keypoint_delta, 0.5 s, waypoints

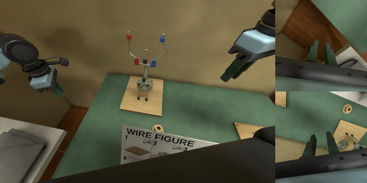R 277 211 226, -1 100 0, -94 -1 -34, 27. L -347 367 280, 0 100 -1, 34 -1 -94, 17. Base. Head -10 52. Camera 529, 0 79 62, 100 0 0

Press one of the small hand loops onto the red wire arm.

R593564452499499513504500485 L500500500500500500500500500
